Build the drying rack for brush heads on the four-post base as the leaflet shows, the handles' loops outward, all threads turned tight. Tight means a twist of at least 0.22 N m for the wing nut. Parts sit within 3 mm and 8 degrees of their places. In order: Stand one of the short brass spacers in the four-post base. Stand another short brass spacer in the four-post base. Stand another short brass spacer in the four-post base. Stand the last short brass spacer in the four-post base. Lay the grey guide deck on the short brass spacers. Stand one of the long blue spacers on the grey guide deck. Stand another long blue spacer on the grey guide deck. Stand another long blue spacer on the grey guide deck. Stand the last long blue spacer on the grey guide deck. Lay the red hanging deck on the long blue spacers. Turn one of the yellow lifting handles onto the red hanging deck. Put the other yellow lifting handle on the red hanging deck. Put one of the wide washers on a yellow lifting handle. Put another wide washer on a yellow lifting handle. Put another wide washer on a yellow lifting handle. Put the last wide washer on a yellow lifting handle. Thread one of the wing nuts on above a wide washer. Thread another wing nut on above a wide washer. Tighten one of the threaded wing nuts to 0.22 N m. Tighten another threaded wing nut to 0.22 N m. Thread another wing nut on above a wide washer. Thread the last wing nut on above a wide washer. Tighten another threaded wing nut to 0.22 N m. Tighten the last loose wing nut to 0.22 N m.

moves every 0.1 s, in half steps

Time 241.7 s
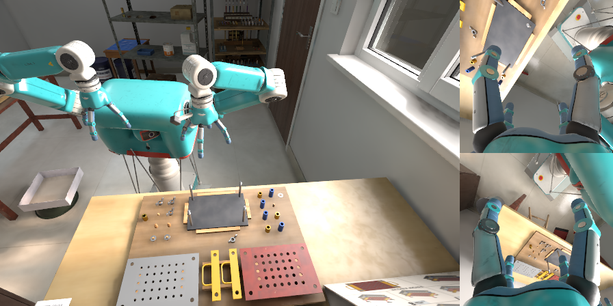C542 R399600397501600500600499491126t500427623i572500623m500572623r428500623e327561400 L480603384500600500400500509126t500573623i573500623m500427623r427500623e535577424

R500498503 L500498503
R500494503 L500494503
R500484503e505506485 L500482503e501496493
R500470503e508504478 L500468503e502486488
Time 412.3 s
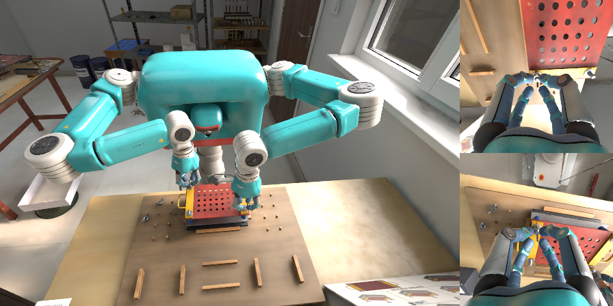C542 R468633365501600500591499459017t500485623i515500623m500515624r485500623e400585341 L511633345499600500420499560018t500515623i515500623m500484623r485500623e579562368

R500498500500388500500 L500498502500388500500
R500498502500390500500 L500498502500390500500e498486502
R500498502500390500500 L500498502500390500500
R500498502500388500500 L500496502500388500500
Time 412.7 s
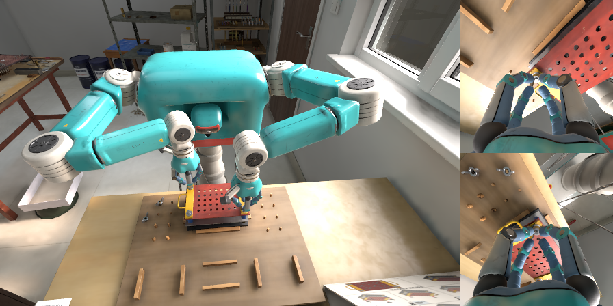C542 R468633365501600500592499540017t500485623i515500623m500515624r485500623e400584341 L511633345499600500402499481018t500515623i515500623m500484623r485500623e578560368

R500498502500388500500 L500498502500388500500
R500496502500388500500 L500498500500388500500
R500496502500388500500 L500496502500390500500e494484501
R500498502500388500500 L498496502500390500500
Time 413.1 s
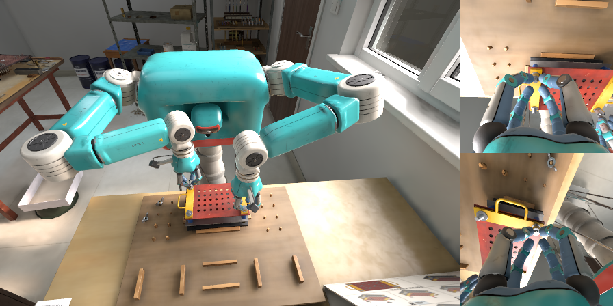C542 R468633365501600500531500595017t500485623i515500623m500515624r485500623e400583341 L512633345500600500448500415018t500515623i515500623m500484623r485500623e577558368

R500498502500390500500 L500498502500388500500
R500498500500390500500 L500498502500388500500
R500496500500388498500 L500496502500388500500
R500496502500388498500 L500496502500388500500e490484501
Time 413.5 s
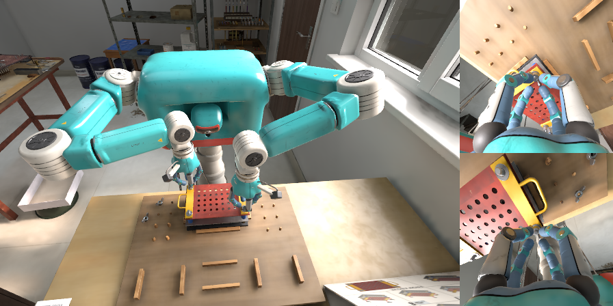C542 R468633365501600500451500587017t500485623i515500623m500515624r485500623e399582341 L511633345500600500529500404018t500515623i515500623m500484623r485500623e576556369

R500498502500388500500 L500496502500388500500
R500500502500396500500 L500500502500398500500
R500512502500434500500 L500512502500434500500
R500524502500484500500 L500522500500484500500
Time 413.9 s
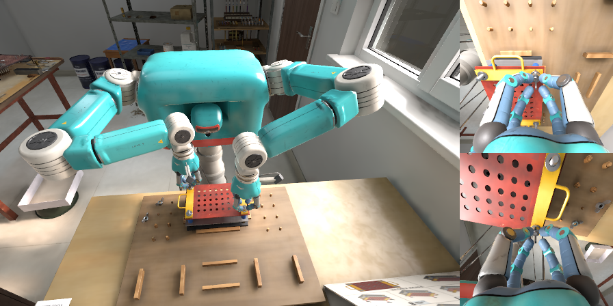C542 R468635365501600501410501544017t500485623i515500623m500515624r485500623e399582341 L511635345500600500578500437018t500515623i515500623m500484623r485500623e575553369

R500518502500542500500 L500518500500542500500
R500504502500588500500 L500506502500588500500e504510499
R500498502498608500500 L500498502500608500500
R500498500500612500500 L500496500500612500500
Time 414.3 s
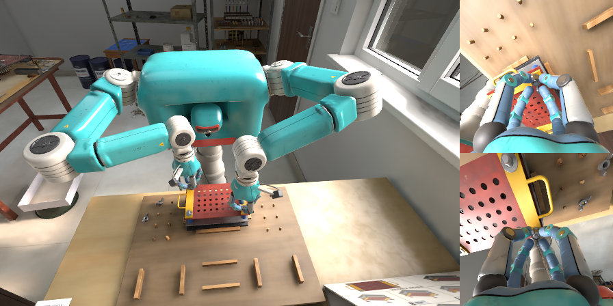C542 R468637365502600500454501589018t500484624i515500623m500515624r485500623e399585341 L511637345500600501525501403018t500515623i515500623m500484623r485500624e575556368

R500498500500612500500 L500498498500612500500
R498498502500612502500m500500499 L500498498498612500500
R498498502500612502500 L500496500498612502500
R498498500500612500500t500501499 L500496500500612502500e504506501
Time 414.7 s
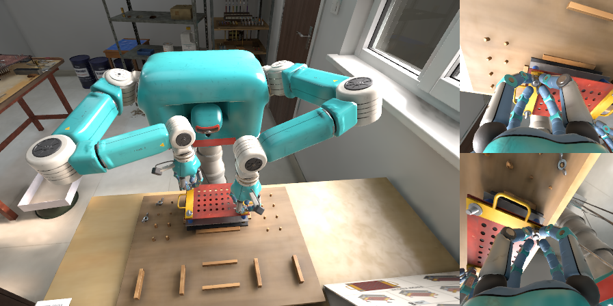C542 R469637365501600500535500594018t500485623i515500623m500515623r485500623e399587341 L512637345499600500445500416018t500515623i515500623m500484623r485500624e577560368

R500498500500612500500 L498498500500612500500
R498498502500612500500 L498496500498612500500
R500496502500612500500m500499500 L498496500498612500500
R500496502500612500500 L498498502500612500500
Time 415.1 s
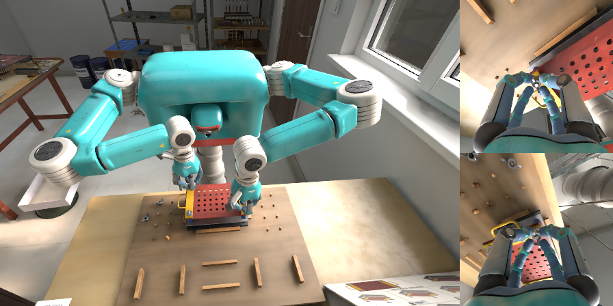C542 R468637365501600500593499536018t500485623i515500623m500516623r485500623e399589341 L512637345500600500401500485018t500515623i515500623m500484623r484500624e577561368

R500498502500612500500 L498498502500612500500
R500498502500612500500 L500498502500612502500r500500499e502504500
R500498502500612500500 L500498502500612502500
R500498500500612500500m500498499 L500498502500612500500r501500499
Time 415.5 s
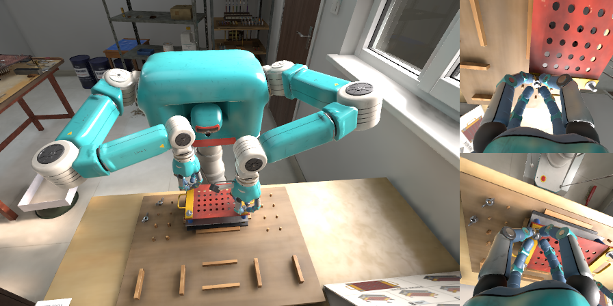C542 R468637365501600500590499456018t500485623i515500623m500516623r485500623e399592342 L511637345499600500422499563018t500515623i515500623m500484623r484500623e578563368

R500498500500612500500 L500498500500612500500
R500498500500612502500t500500501e500494498 L500496500498612500500
R498498502500612502500m500498500e499480496 L500496500498612500500
R498498502500612500500 L500498500500612500500
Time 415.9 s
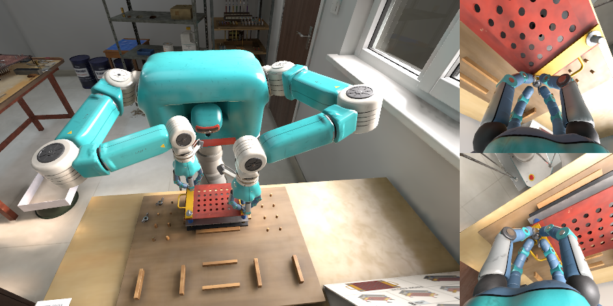C542 R468637365501600500527500404018t500485624i515500623m500516623r485500623e400591341 L511637345499600500495500600018t500515623i515500623m500484623r484500623e579565367

R498498502500612500500 L500498500500612500500r502500499
R498498500500612500500 L500498498498612500500
R500498502500612500500t500500499 L500496498498612500500e498500500
R500498502500604500500 L498496500500604500500
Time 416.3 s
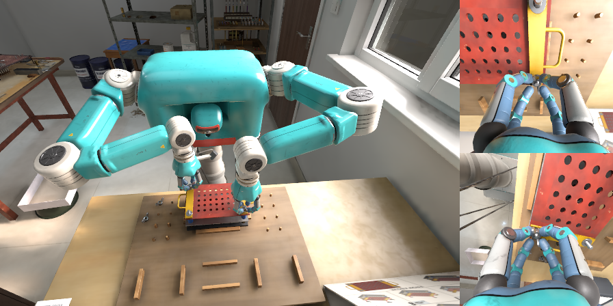C542 R468637365501600500448501415017t500484623i515500623m500515623r485500623e400593342 L512637345500600500570500571018t500515623i515500623m500484623r485500623e579566367

R500498502500566500500 L498496500500566500500r501500500
R500498502500524500500
Rt500501500m500500499 L498496502498504500500
hold
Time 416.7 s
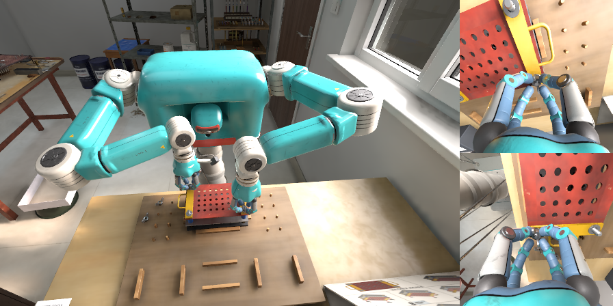C542 R468637365501600501432501427017t500484623i515500623m500515623r485500623e400594342 L512637345500600500583500556018t500515623i515500623m500484623r485500623e579567367

hold
R500482502500454500500 L498482500500454500500
R500470502500408500500 L500470500500406500500
R500476502500390500500 L500476502500388500500
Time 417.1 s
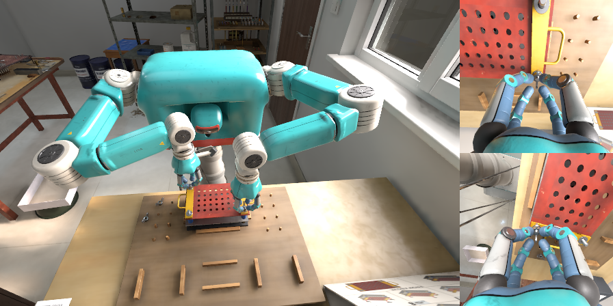C542 R468633365501600500470501405017t500485623i515500623m500515623r485500623e400591342 L511633345500600500550500586018t500515623i515500623m500484623r486500623e579565368

R500490502500388500500 L501492504500388500500r499500500e500488502
R500496500500388498500m500501501 L500498502500390500500e500486502
R498498502500388498500 L500498500500388500500
R498498502500388500500 L500496502500388500500
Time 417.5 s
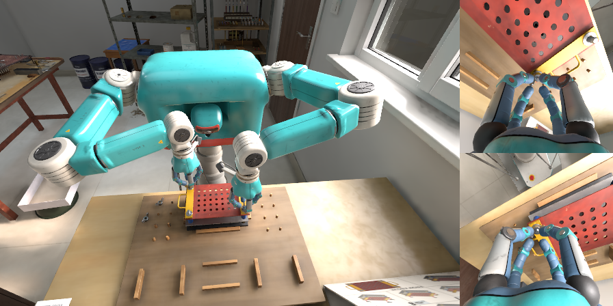C542 R468633365501600501550500414017t500485623i515500623m500516623r485500623e400589341 L511633345500600500470500595018t500515623i515500623m500484623r485500623e579562368

R500498502500388500500 L500498502500388500500e500488502
R502498502500390500500 L500498502500390500500
R500498502500390500500 L500496502500390500500
R500496502500388500500 L500498502500388500500
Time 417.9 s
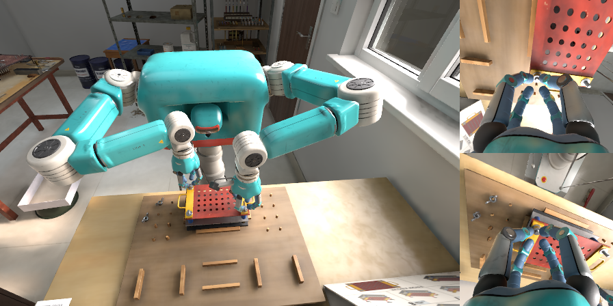C542 R468633365501600501598499479018t500485623i515500623m500516623r485500623e400587341 L512633345500600500409500542018t500515623i515500623m500484623r485500623e578560368

R500496502500388500500 L500498502500388500500e500488502
R500498502500388500500 L500498502500388500500
R500498502500390498500 L500496502500390500500
R500498500500390498500 L500498502500390500500e496486501
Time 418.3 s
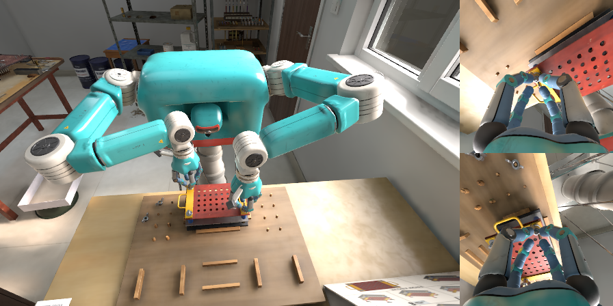C542 R468633365501600501581498558018t500485623i515500623m500516623r485500623e400586341 L512633345500600501408500461018t500515623i515500623m500484623r485500623e577558368

R500496500498388500500 L500496500500388500500
R500496502498388500500 L498496502500388500500
R500498502500388500500 L500498502500388500500
R500498502500388500500 L500498502500388500500e493480503
